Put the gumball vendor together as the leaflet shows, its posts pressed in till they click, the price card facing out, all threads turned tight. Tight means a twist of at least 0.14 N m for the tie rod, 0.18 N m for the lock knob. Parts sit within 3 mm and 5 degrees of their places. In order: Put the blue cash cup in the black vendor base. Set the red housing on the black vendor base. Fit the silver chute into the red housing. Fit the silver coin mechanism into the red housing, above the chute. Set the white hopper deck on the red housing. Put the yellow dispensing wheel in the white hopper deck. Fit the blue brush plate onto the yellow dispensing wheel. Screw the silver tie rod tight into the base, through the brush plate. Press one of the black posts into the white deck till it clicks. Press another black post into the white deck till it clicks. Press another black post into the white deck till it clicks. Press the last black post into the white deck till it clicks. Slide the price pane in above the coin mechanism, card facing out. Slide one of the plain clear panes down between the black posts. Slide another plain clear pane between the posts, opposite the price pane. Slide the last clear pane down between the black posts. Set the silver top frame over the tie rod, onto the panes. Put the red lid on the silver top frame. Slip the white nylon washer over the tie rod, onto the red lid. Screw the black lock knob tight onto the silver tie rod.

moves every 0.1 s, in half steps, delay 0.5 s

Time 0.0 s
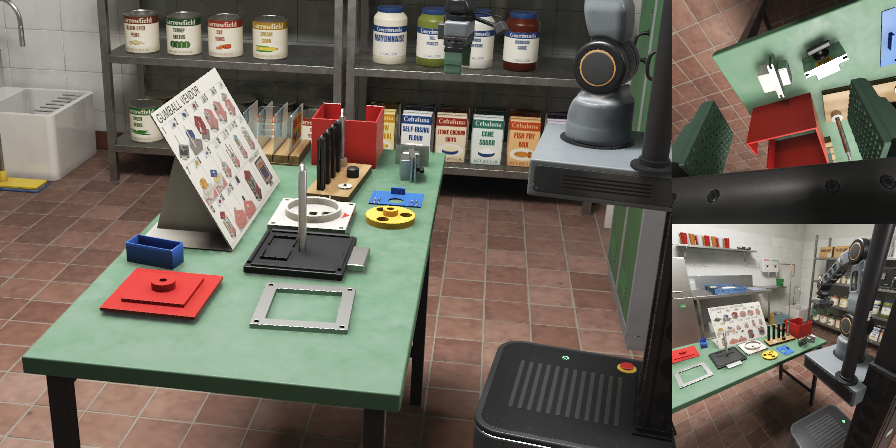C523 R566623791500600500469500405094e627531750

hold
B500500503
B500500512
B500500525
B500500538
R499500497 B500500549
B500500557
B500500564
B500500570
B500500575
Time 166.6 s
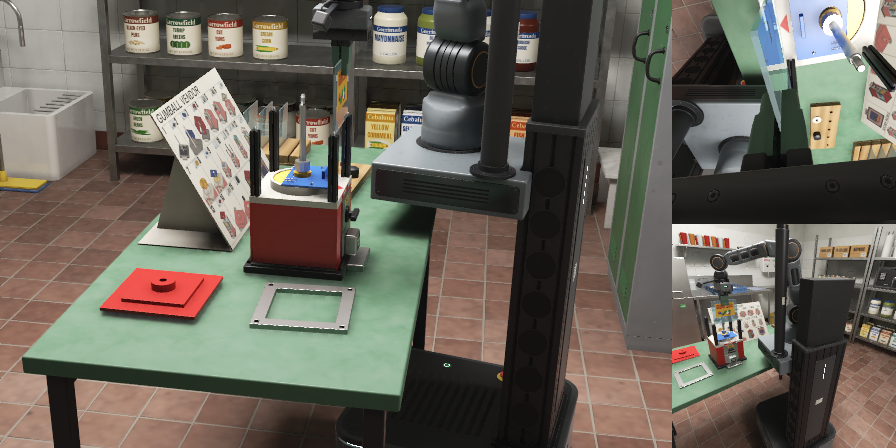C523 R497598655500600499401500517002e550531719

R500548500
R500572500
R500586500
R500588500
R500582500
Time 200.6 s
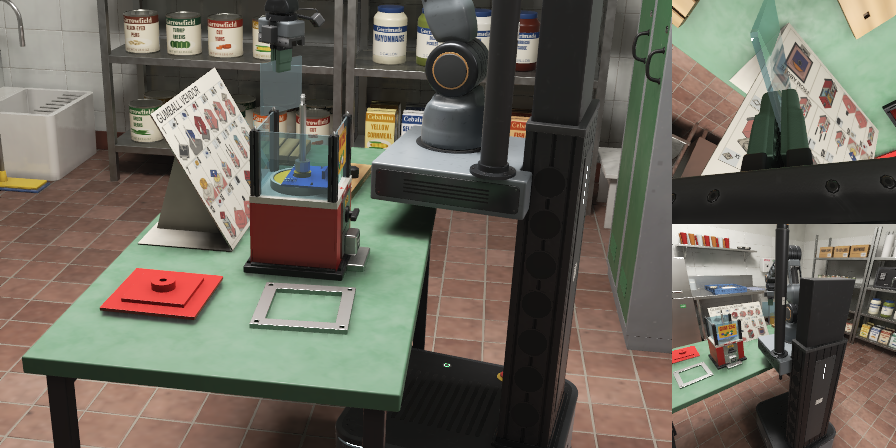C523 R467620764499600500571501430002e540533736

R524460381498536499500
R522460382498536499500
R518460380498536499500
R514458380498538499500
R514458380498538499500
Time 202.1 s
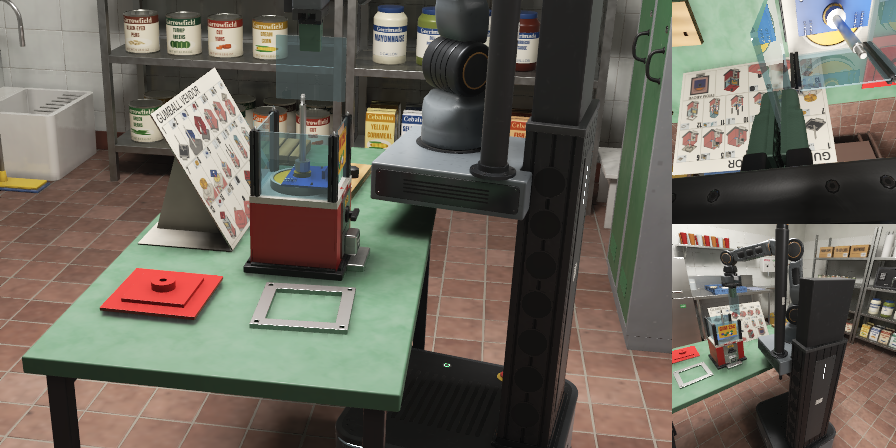C523 R483593676499600500485500401002e551531724

R500504500
R502510501
R502512501
R500510500
R500510500
R500508500
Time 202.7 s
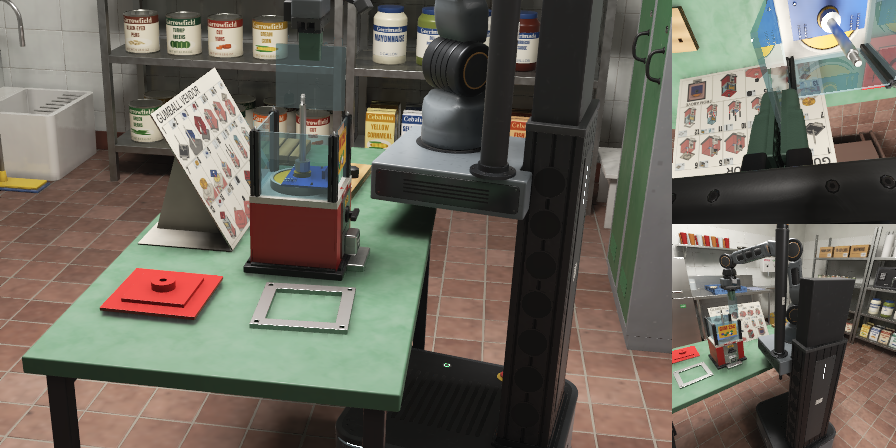C523 R483595675499600500484500401002e551531724

hold
hold
hold
R500522500
R500548500
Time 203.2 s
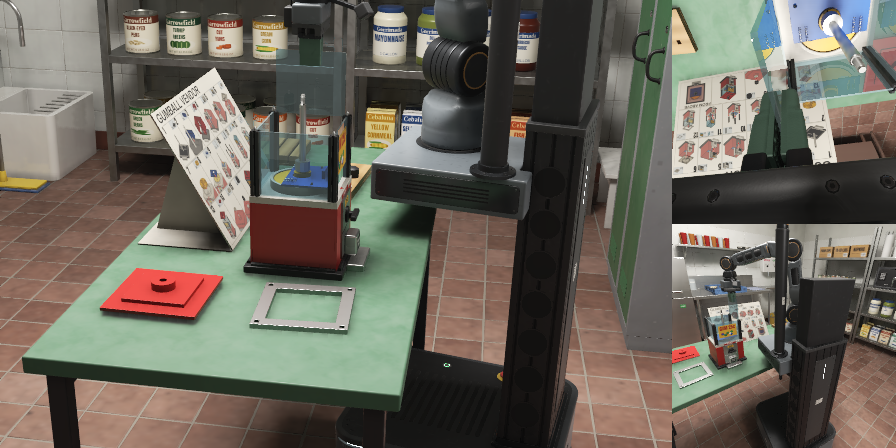C523 R483598675499600500484500401002e550531724

R497572501
R499586502
R500588500
R500580500
R500558500
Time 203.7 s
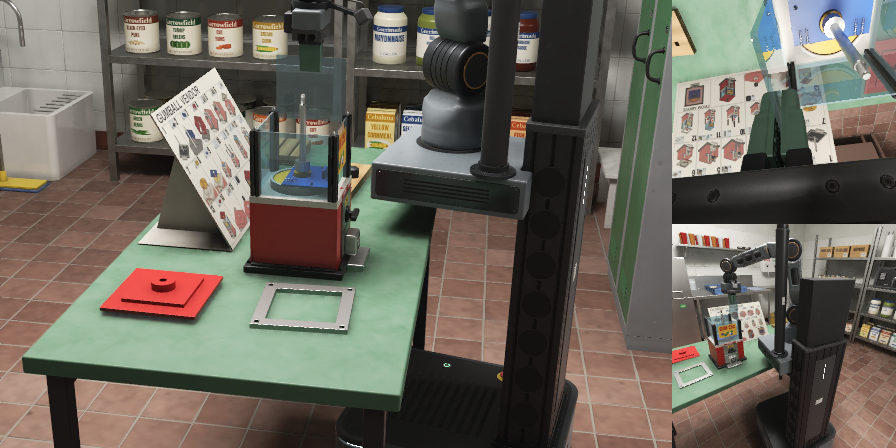C523 R483604675499600500484500401002e549531723

R500534500
R501514503
hold
R500500500
R500500500
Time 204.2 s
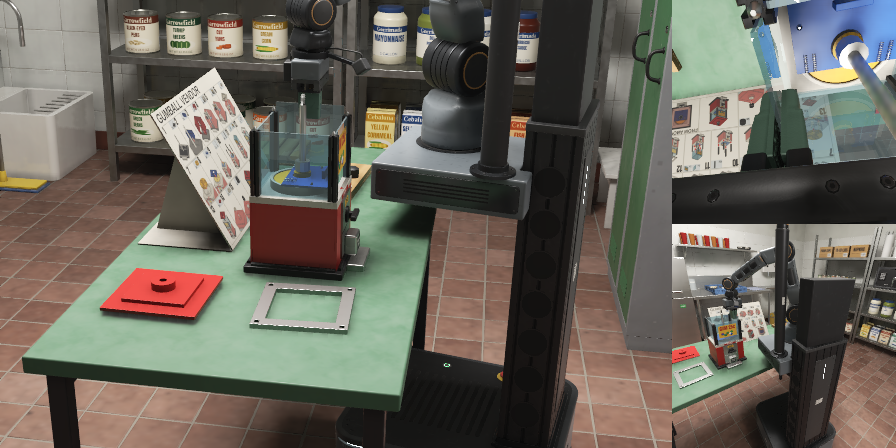C523 R483624675499600500484500401002e543532719

R500500500500500500513
hold
hold
hold
hold
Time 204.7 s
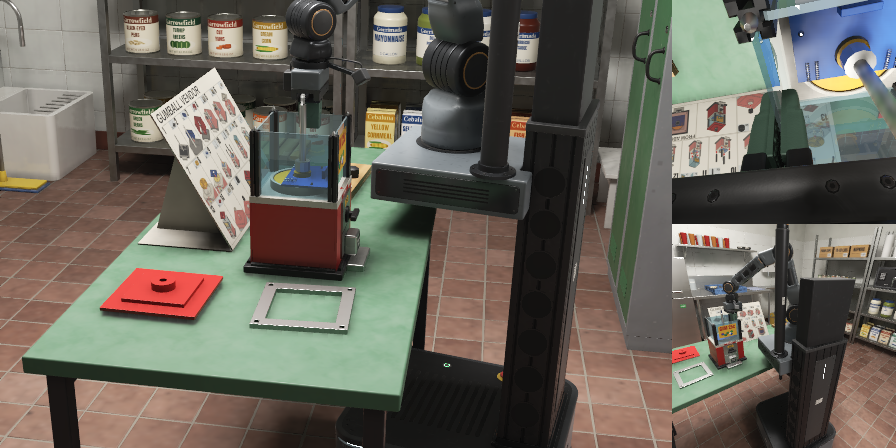C523 R483627675499600500484500401002e542533717

hold
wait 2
R500482500
R500458500500502500500
R500430500500512500500
R500410496500522500525
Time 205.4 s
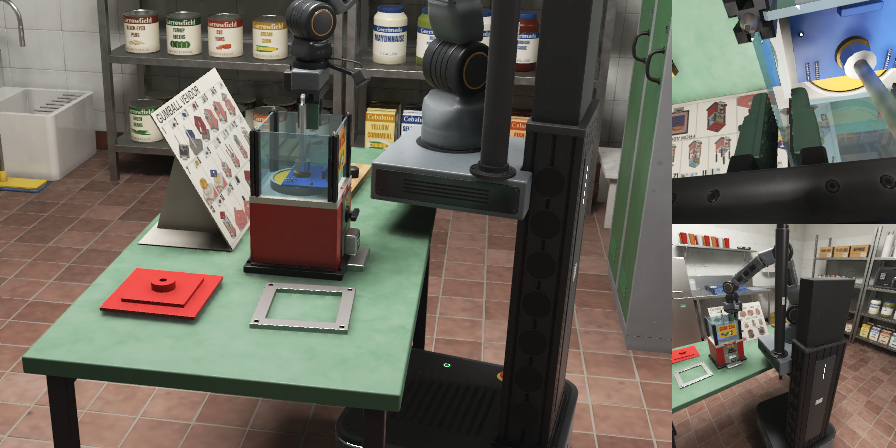C523 R483627675499600500484500401015e542533717

R503404474500538500500
R505414446500554500500
R504452413501558498500
R505494391501556498500
R507526383500552500500
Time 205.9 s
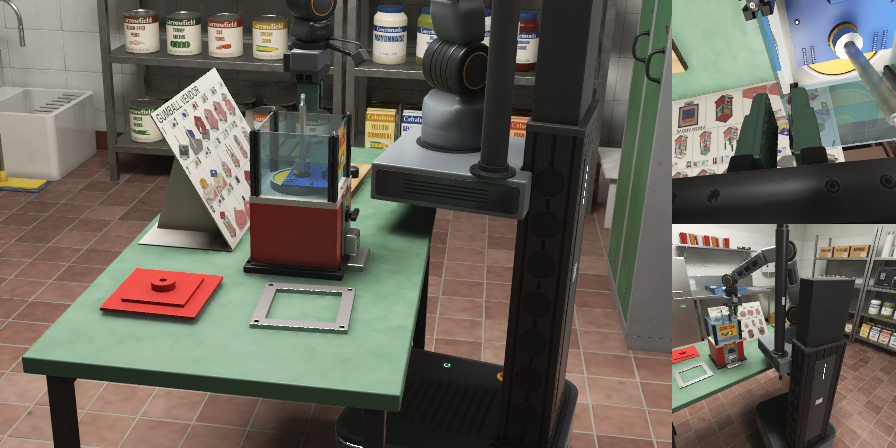C523 R483613675499600500475499403015e547532721

R511542385500548500500
R515548390498546499500
R520552390497548501500
R528554395499552502500
R537558399500554500500
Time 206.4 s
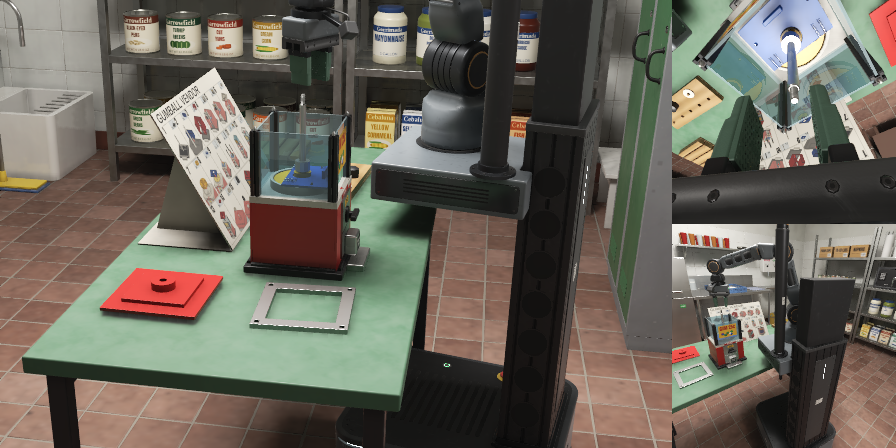C523 R484602654500600500434500425040e543533715

R545566406498554499500
R549574415497554501500
R543588430499546502500
R534602446499536502500
R525614463498524499500
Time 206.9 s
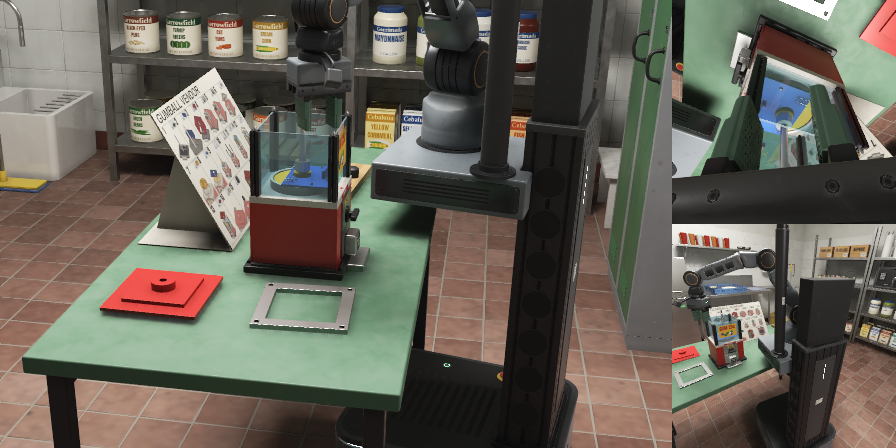C523 R489615625500600501407500463040e535543694

R517618477498516499500
R507622488
R503622495499504502500
R501614498
R502602501
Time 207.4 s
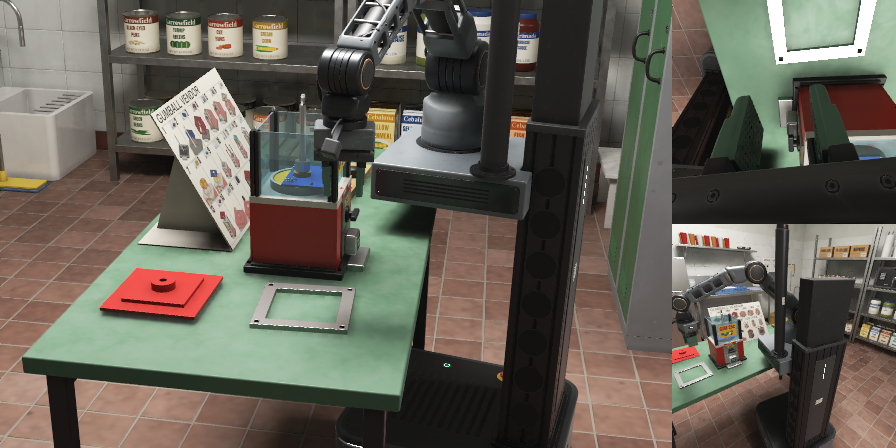C523 R499638605499600500400499504040e534556677

R500576500
R500548500
R499522502
hold
R500500500
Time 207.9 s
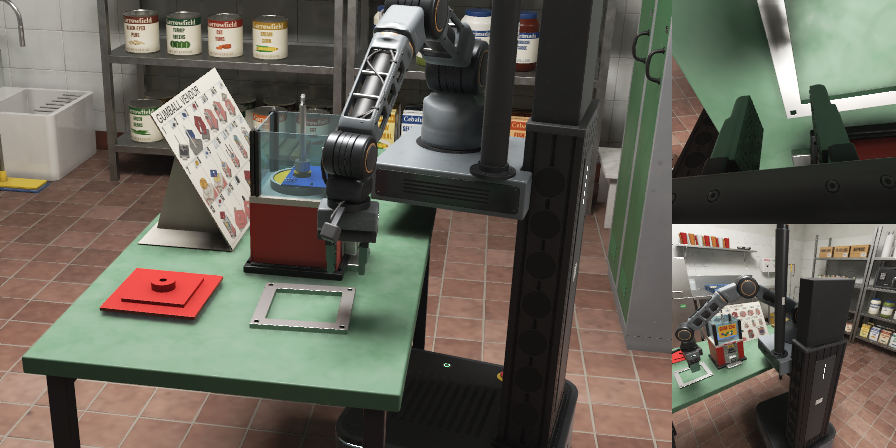C523 R500673603499600500401499510040e530574665

hold
R502502501
R501516503
R500530504
R498534504
R499530502500500500460
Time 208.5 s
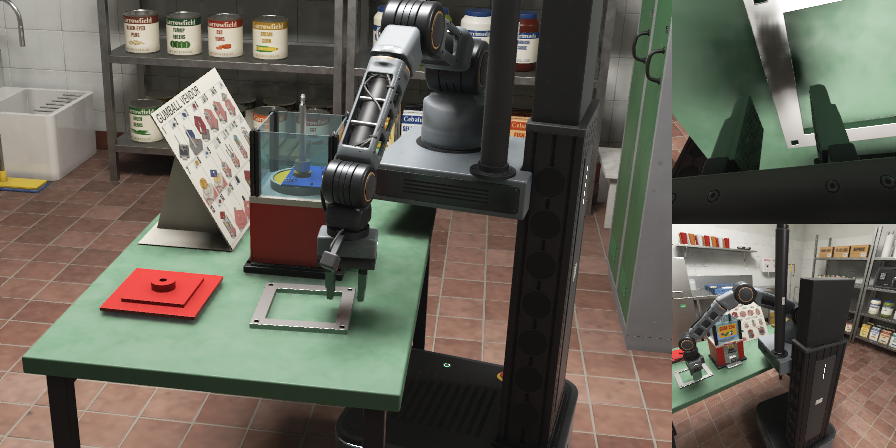C523 R500680603499600500401499510040e529578663

R500518500
R500508500
hold
R497504501500500500500
hold
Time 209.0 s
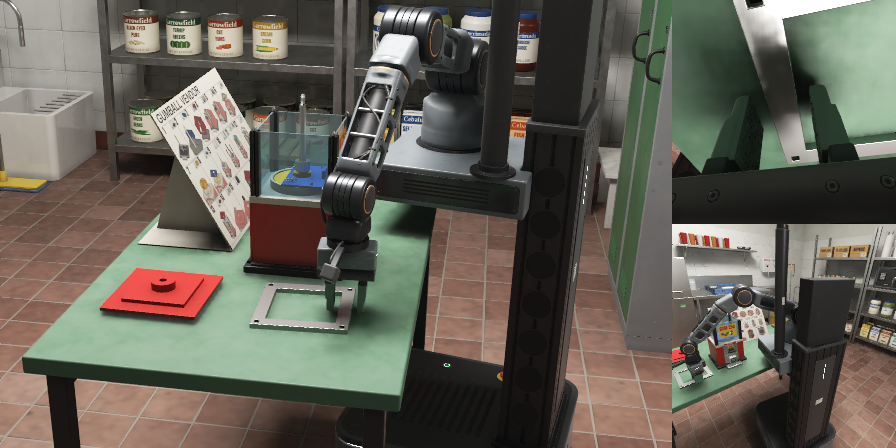C523 R500686603499600500401499510040e529582662

hold
hold
hold
R496486503
R496462503
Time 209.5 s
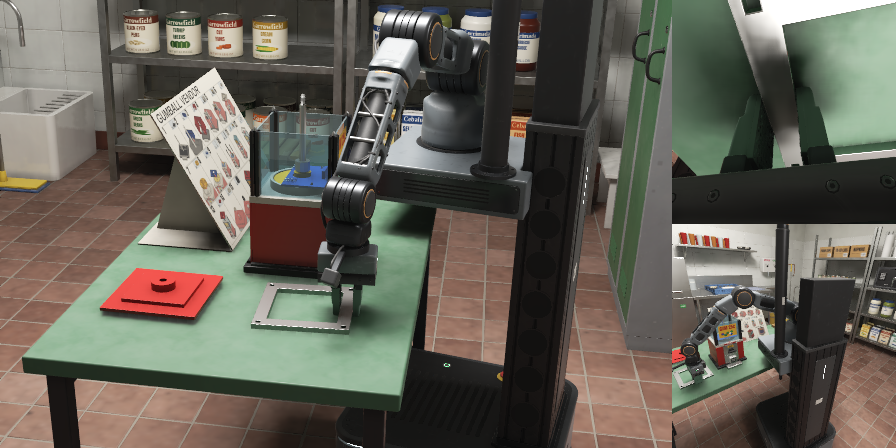C523 R501687603500600500400500510021e528583662

R500426500
R503400499
R503388499
R500382500
R500380500
R500380500
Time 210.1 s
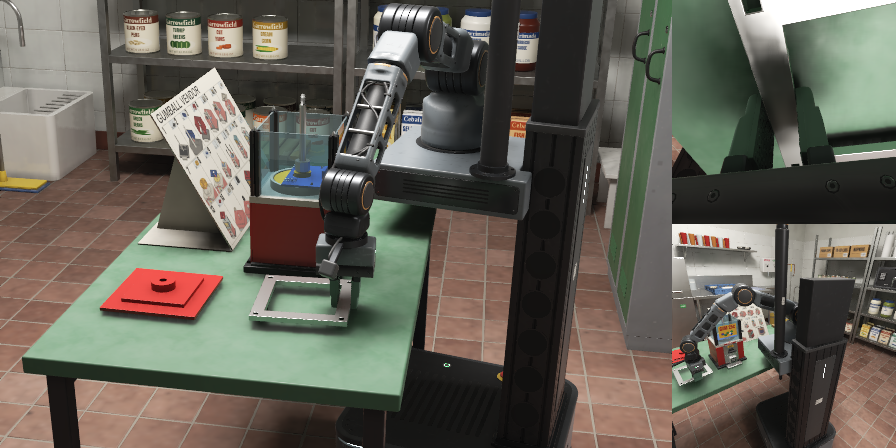C523 R500682603500600500400500510021e528580663

R500380500
R502380501
R501380503
R499384511
R497394535500502500500
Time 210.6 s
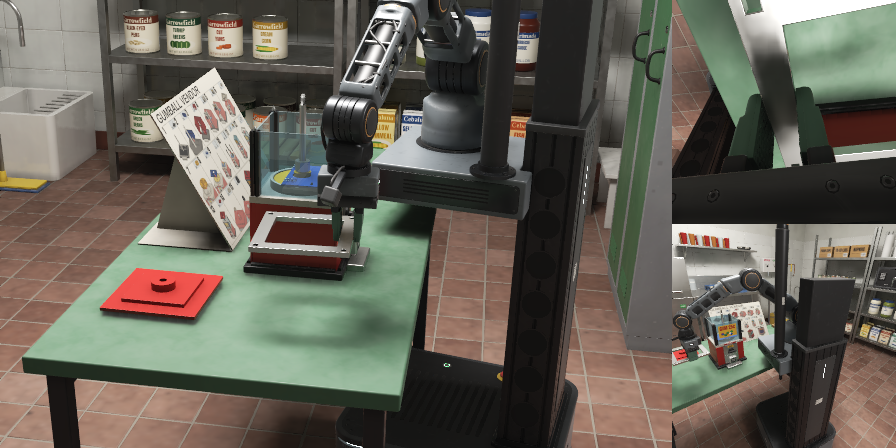C523 R500647603500600499401500510021e533561673

R494406561
R491428586500502500500
R489450603502504501500
R487470614502504501500
R488484617502504501500
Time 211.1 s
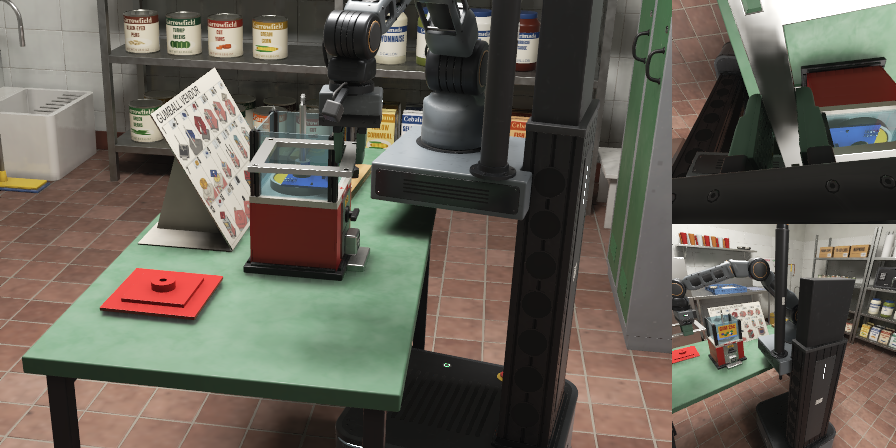C523 R501618605500600499401500510021e536553679

R489492620500504500500
R490502613500504500500
R491534586
R492566555
R496566528
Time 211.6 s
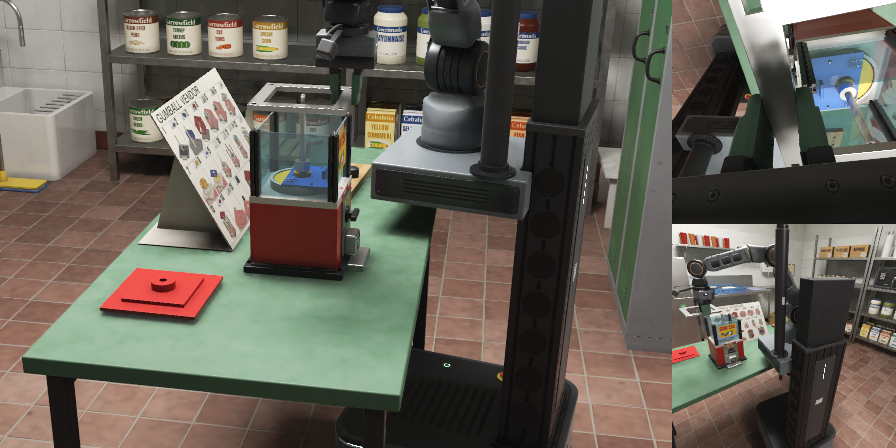C523 R498603635500600499401500514021e543536705

R500546509
R499522502
hold
hold
hold
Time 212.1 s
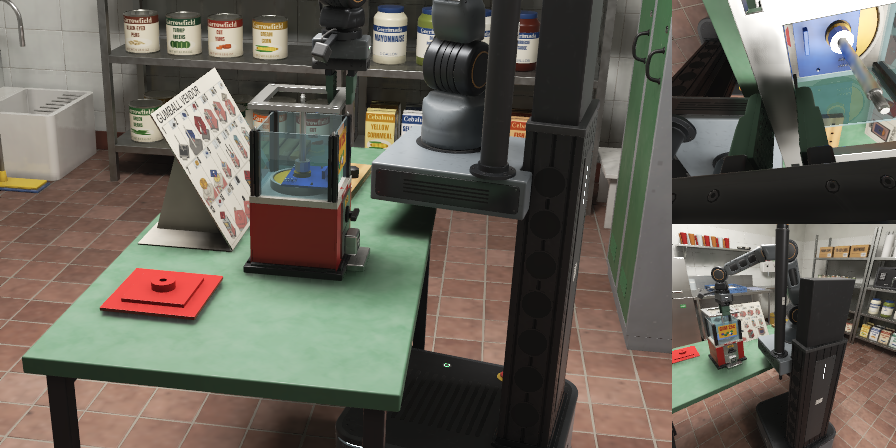C523 R497612655500600499401501516021e547532716

R500502500499502502500
R499506502496504503500
R499508502
R499512502
R498514499
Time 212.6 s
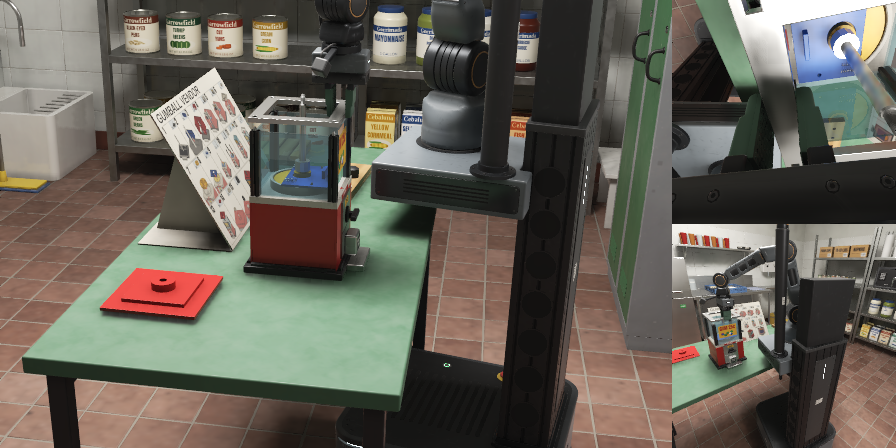C523 R497616655500600499401500516021e546532715

R500512500
R500506500
hold
R498500499
hold
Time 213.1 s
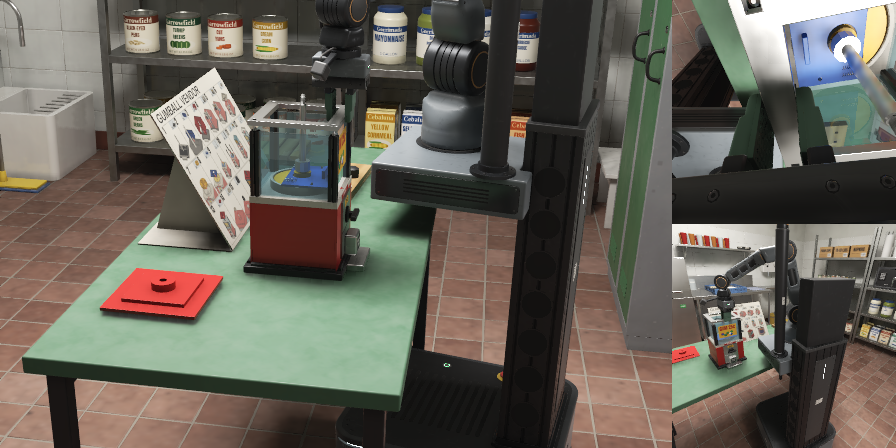C523 R497619655499600498402500517021e546533715

R498500499500502500511
hold
R498500499499500502500
hold
hold
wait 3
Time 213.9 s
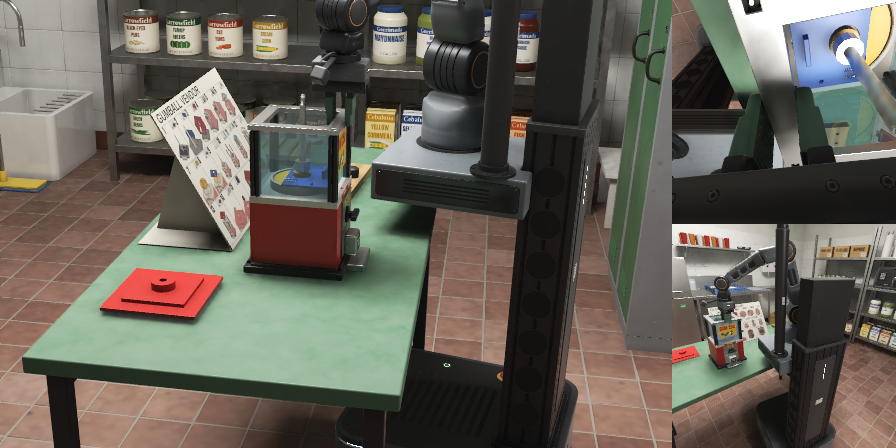C523 R497620655500600498402500517021e546533714

R500482500
R500466500
R502460501
R500466500
R500480500
hold
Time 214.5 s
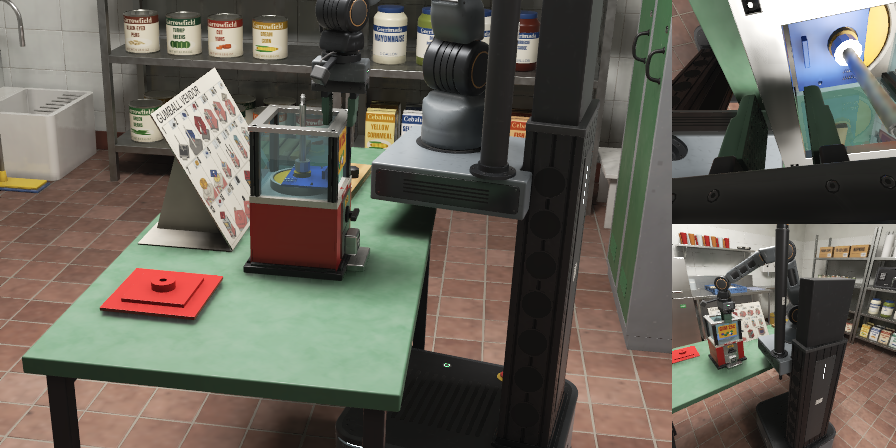C523 R497619655499600497402499517032e546533715

hold
hold
B497500500
B487500500
B474500501
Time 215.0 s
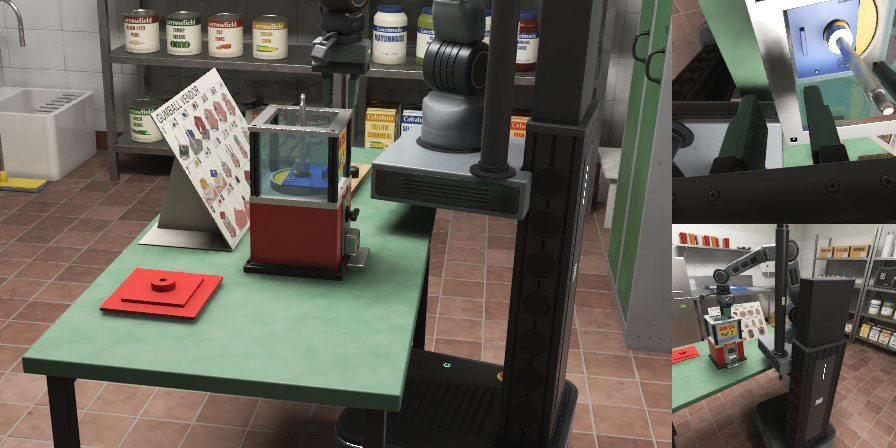C523 R497612655499600497402499517032e548532717

B461500503
R503498499 B451500504
B444499504
B440499504
B440499502
B443500500
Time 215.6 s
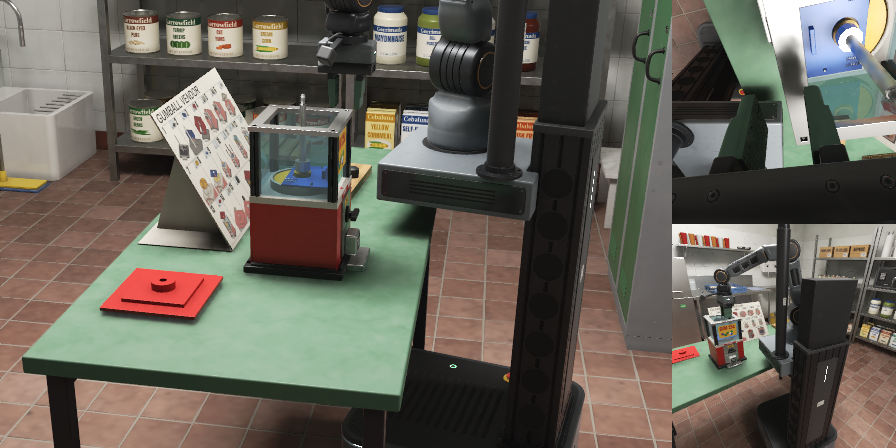C523 R504612653499600497402500518032e558532714

B450500499
B459500500
B471500501
B484500500
B496500502
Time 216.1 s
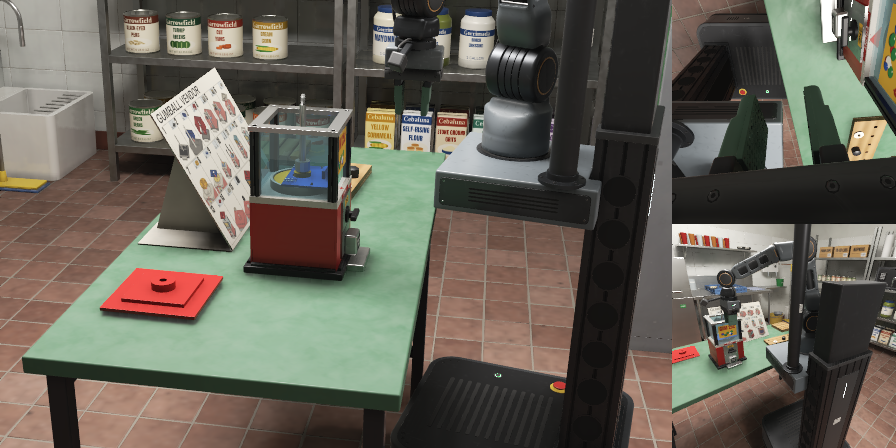C523 R531611643499600498401499517032e582532705

B501500508
B501500518
B500500529
B500500539
R500500500 B500500548
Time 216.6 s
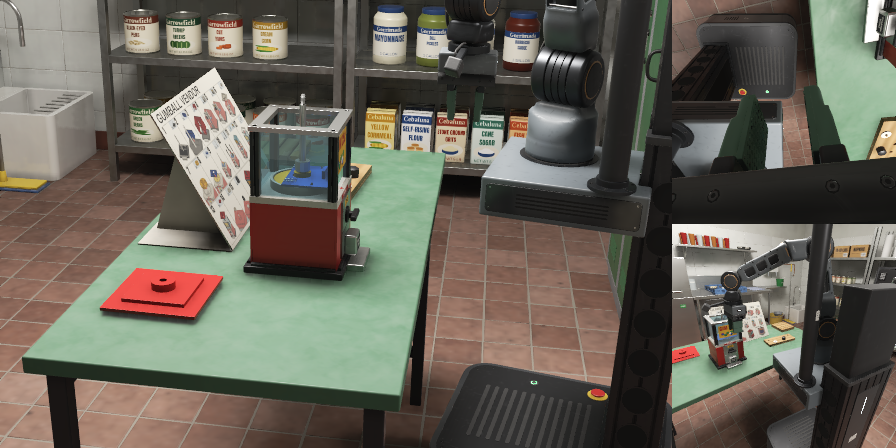C523 R550611636499600498401499517032e601532698

B500500556
B500500563
R501500498 B500500568
B500500573
B500500577
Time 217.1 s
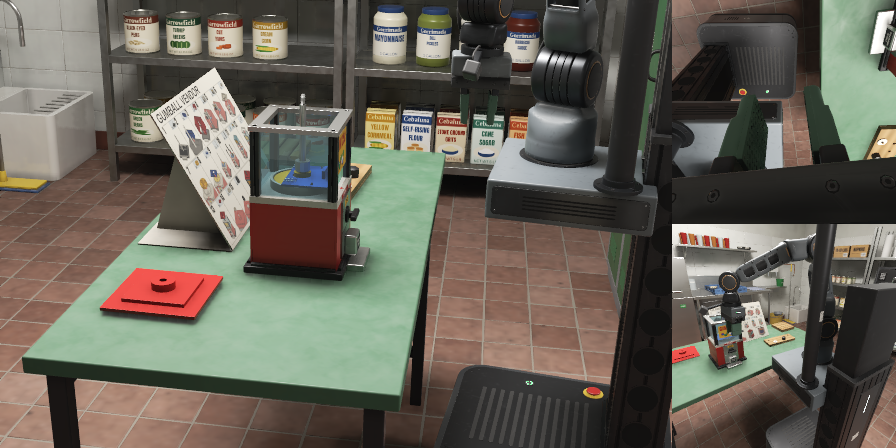C523 R556612630499600497400499509032e601532696

B499500579
B499500579
B500500579
B500500576
B500500572
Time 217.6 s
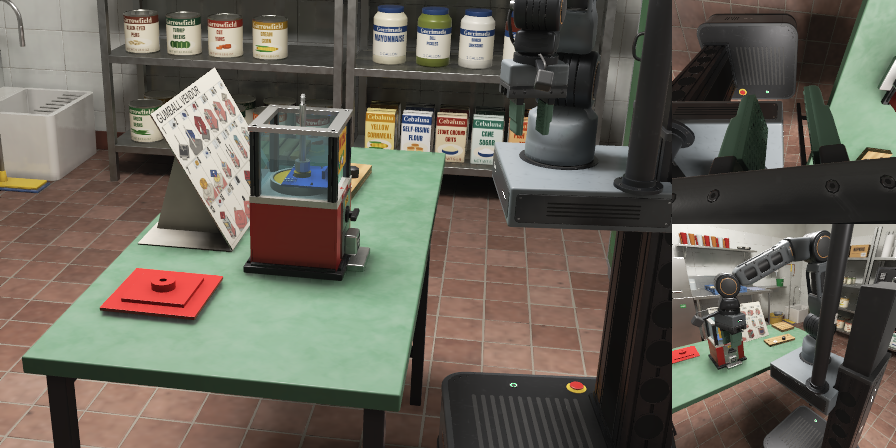C523 R579612614500600497402499481032e605532689

B500500567
B500500562
B500500555
B499500546
B499500536
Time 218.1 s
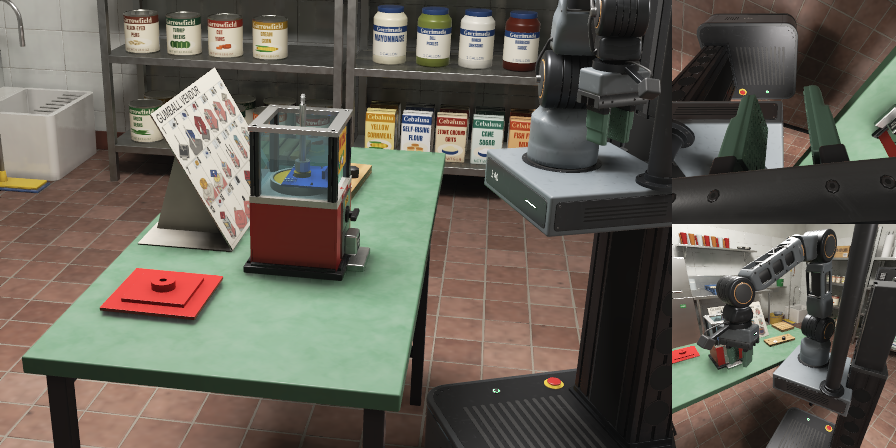C523 R608612604501600497412499453032e611532684

B500500527
R497500501 B500500518
R496500500 B501500507
B506500501
B516500499
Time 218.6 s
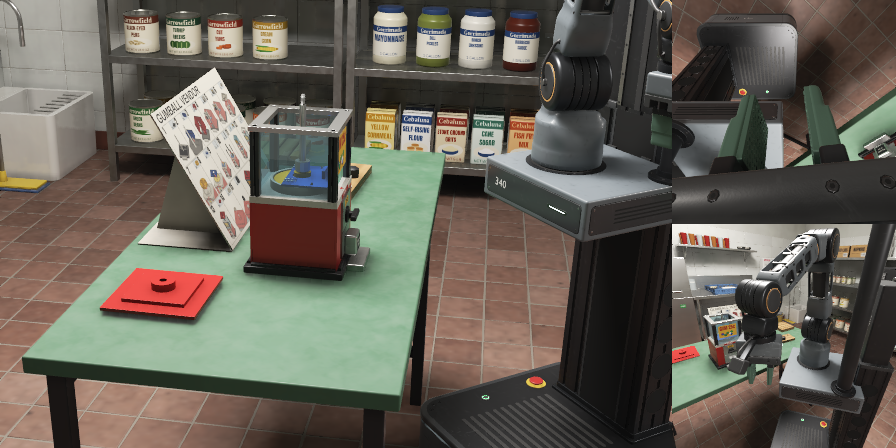C523 R629612603501600498423499437032e615532682

B529500499
B541500499
B550500499
B557500500
B561500500
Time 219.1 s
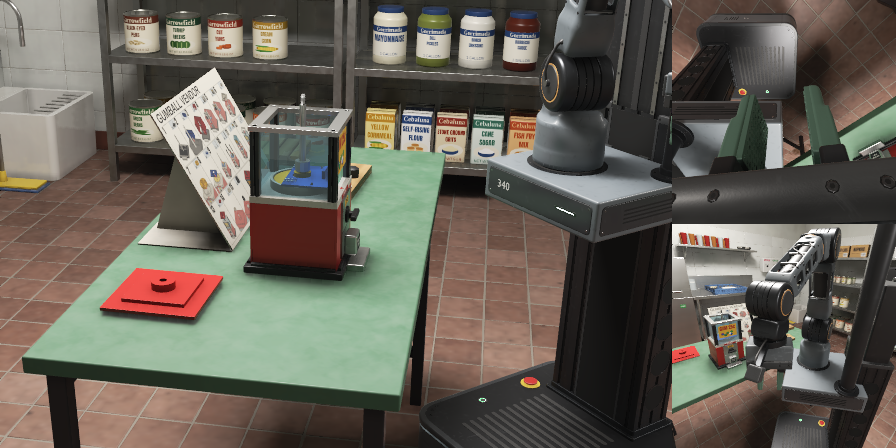C523 R634611603501600498427499432032e615532681

B563500500
B561500501
B557500501
B551500501
B543500501
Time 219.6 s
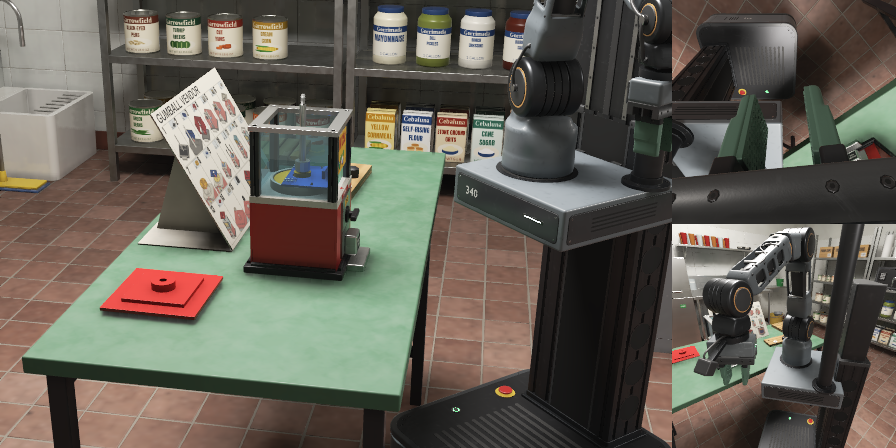C523 R614612590501600498427499432032e596532668

B532500501
B519500500
hold
hold
hold
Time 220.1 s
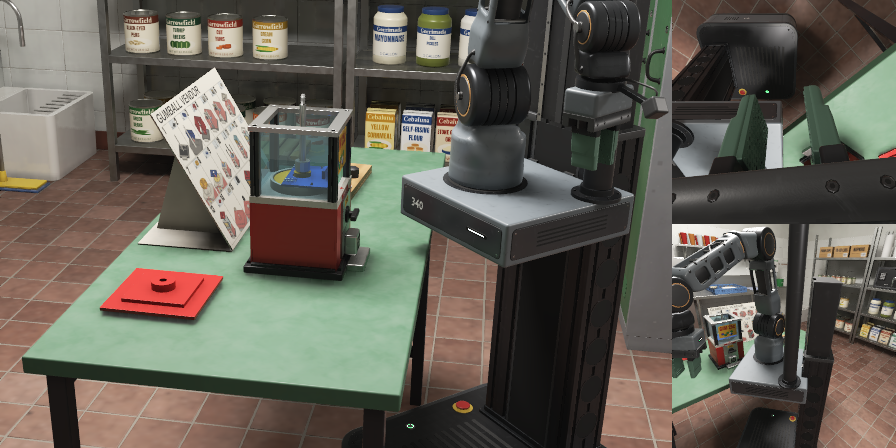C523 R587612573501600498427499432032e569532651

hold
R497498501500500500528
R488490505
R470488509
R439504515500498500500
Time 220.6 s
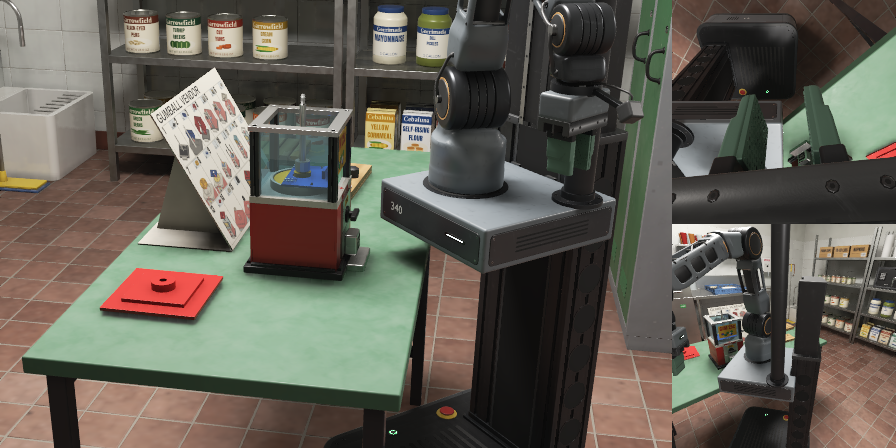C523 R579612568501600498427499432032e561532646

R415526522
R399538526500498500500
R393542528502498501500
R392542527502498501500
R392542527
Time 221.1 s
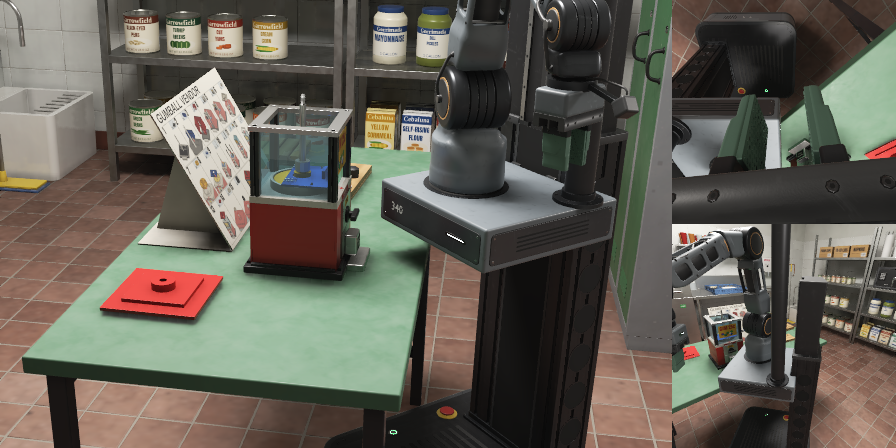C523 R575610569501600497427499432038e559531649

R391544529499498502500
R391544529501496503500
R391542529
R389544528500498500500
R389544528500498500500
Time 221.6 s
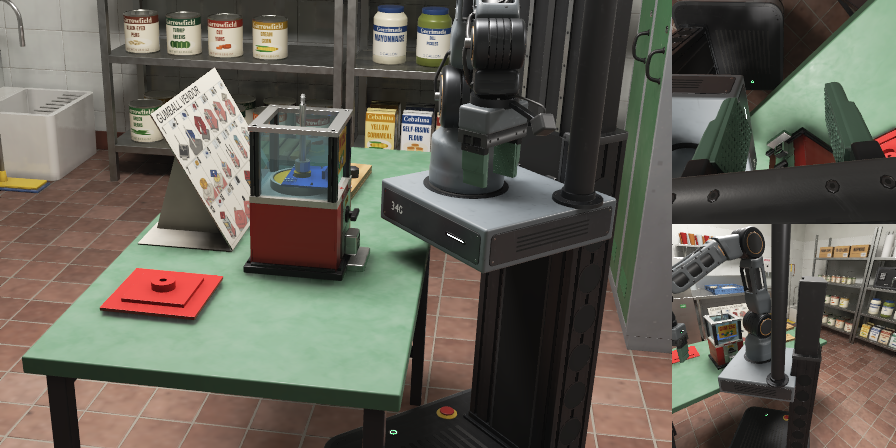C523 R550620576502600498428500430060e556531652

R391544529501498503500
R392544527501498503500
R390542526501496503500
R389544528
R389544528
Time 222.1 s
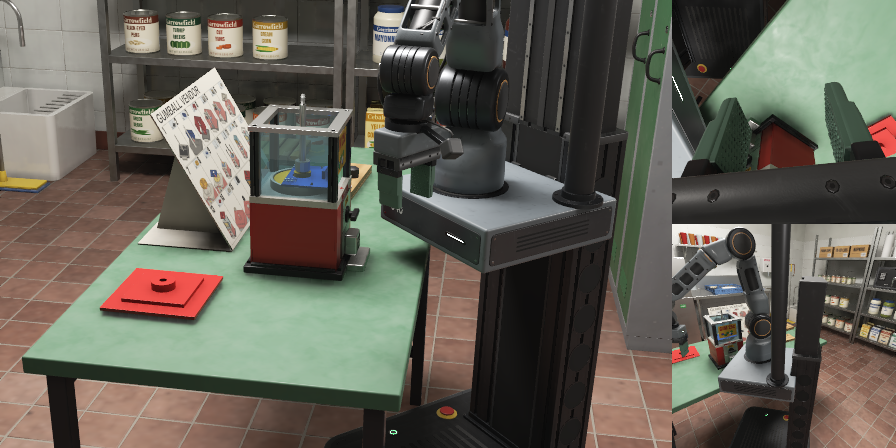C523 R517633586502600498430500429060e547533645

R389544528499498502500
R390544526499496502500
R392544527
R390544526502498501500
R390544526
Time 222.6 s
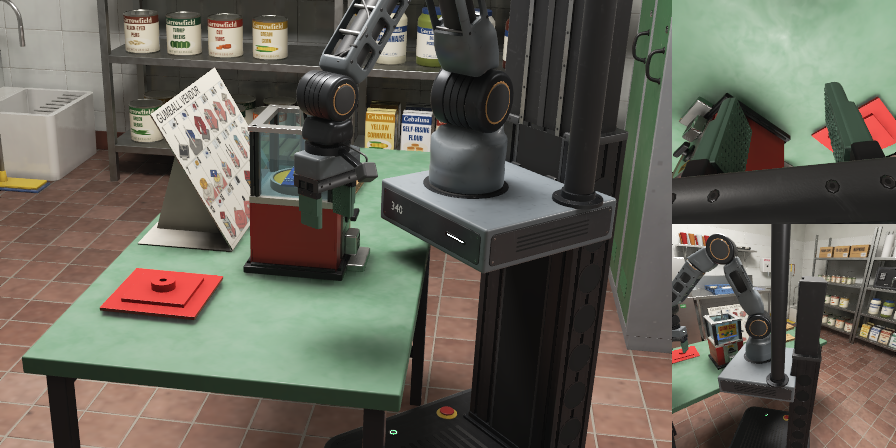C523 R487644594501600499432500427060e530539637

R390544526501498503500
R389544528501496503500
R392544527
R397542525499498502500
R408542522499498502500
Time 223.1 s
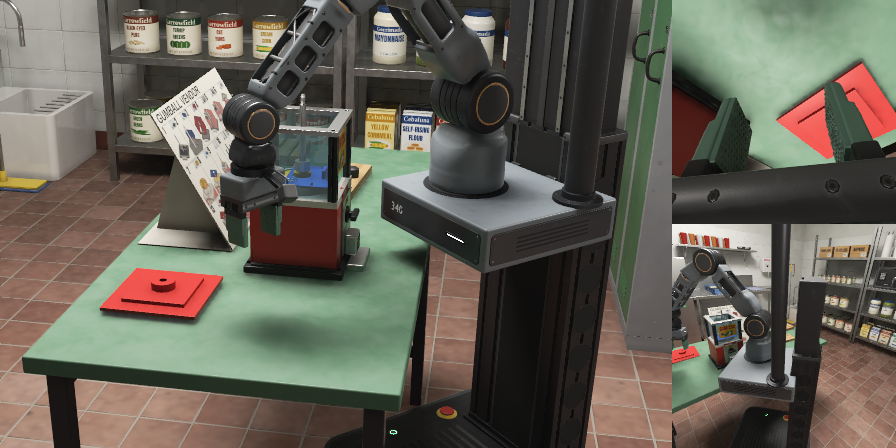C523 R457656603501600499433500426060e510552634

R439540515
R470536504
R489520499
hold
hold
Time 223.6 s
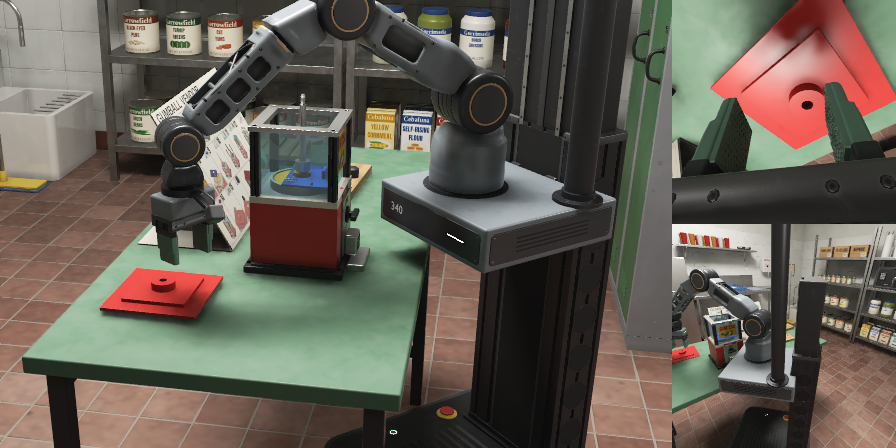C523 R429668611501600500435500424060e492572636

hold
R500518500
R501532503
R500536504
R499532502500500500460
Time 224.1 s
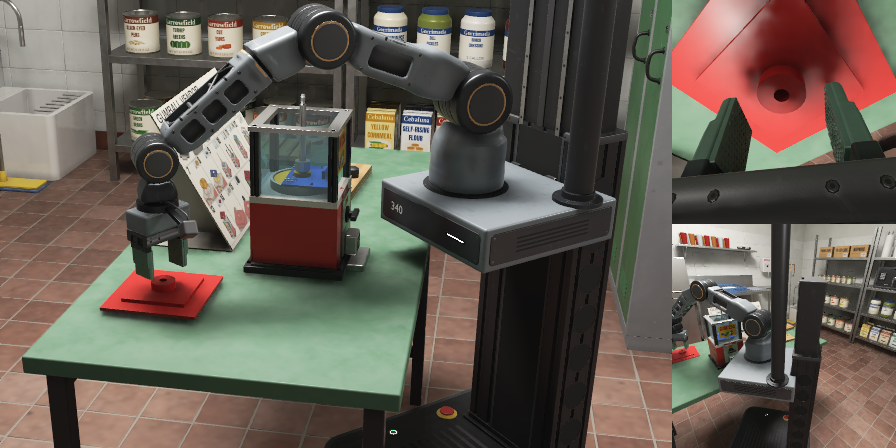C523 R422674613500600500435500424060e489578636

R500520500500500500460
R500508500502500501460
hold
hold
R500500500500500500460
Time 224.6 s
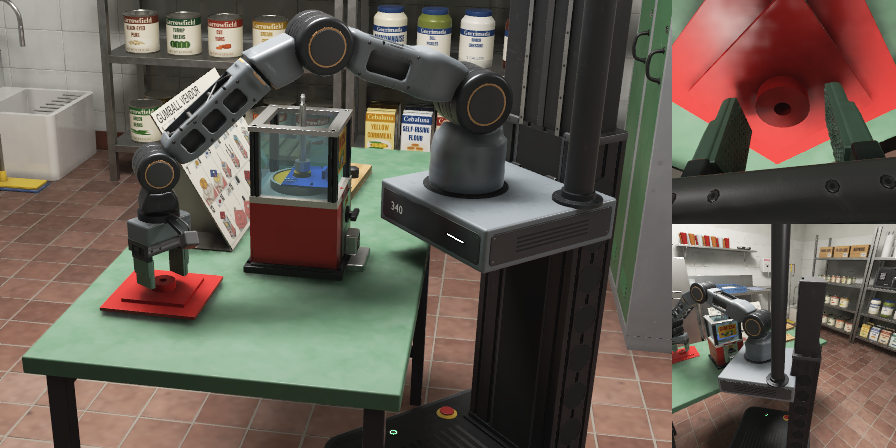C523 R423680613500600500435500424060e488582636

R500498500498500499460
R500498500498500499490
R500498500500500500490
R500498500500500500490
hold
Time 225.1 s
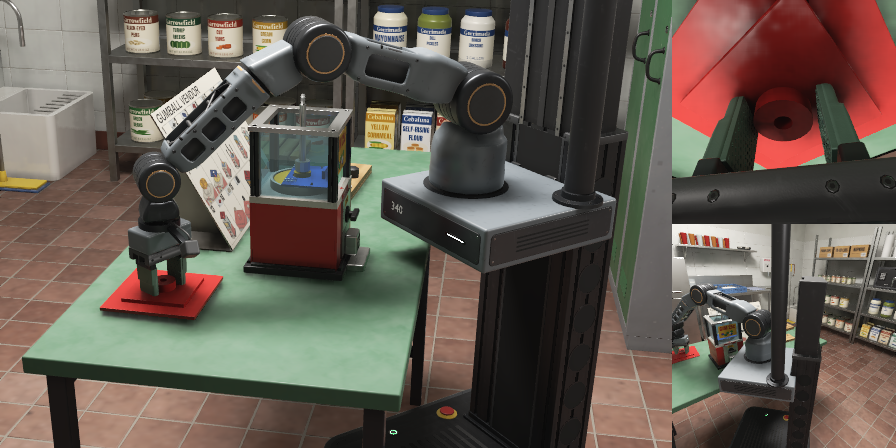C523 R422682613500600501435500424044e488583635

hold
hold
R499500502502500501490
R499498502502500501490
R499498502500500500490
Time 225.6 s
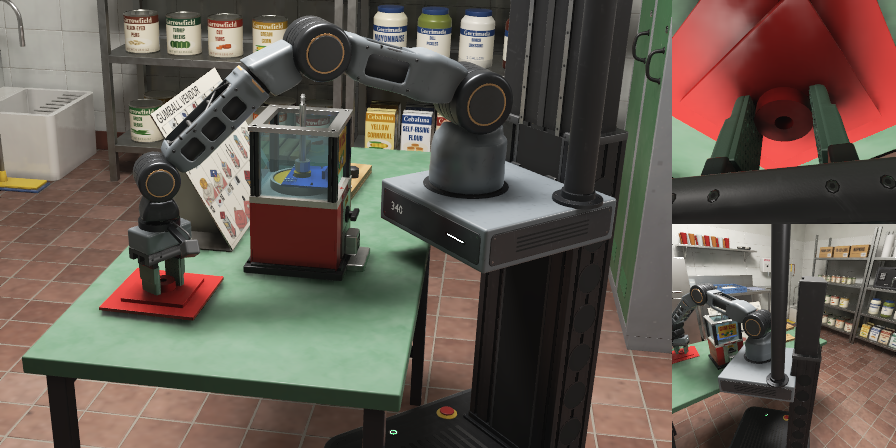C523 R423682613500600500435500424040e487583636

hold
hold
hold
R501478498
R501452498
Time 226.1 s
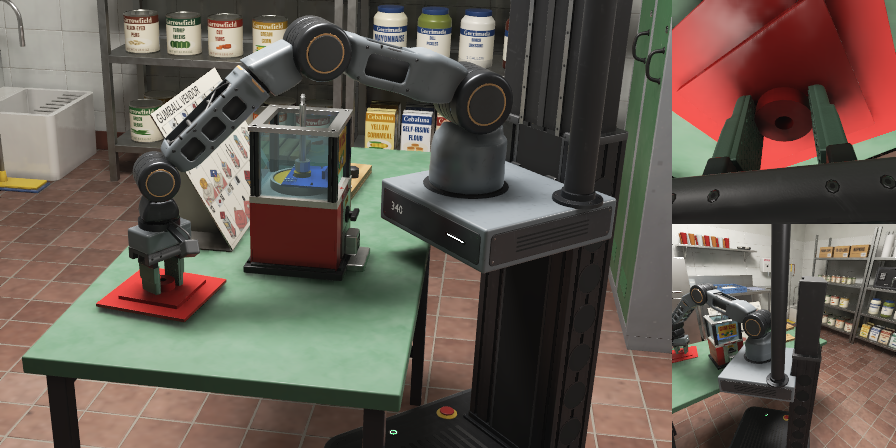C523 R422682613500600500435500424039e488583636

R501418498
R500392500
R500376500
R500374500
R500372500
R500372500
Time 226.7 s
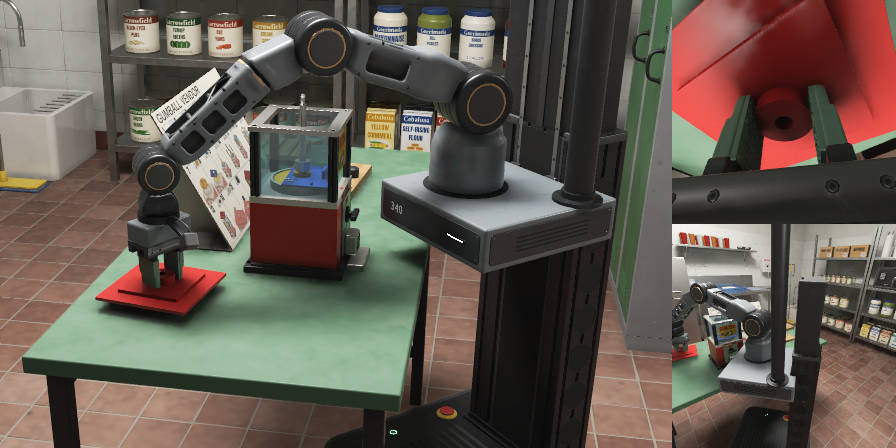C523 R422677613500600500435500424038e489580636

R502372501
R506374506
R516378520
R529388539
R550414562
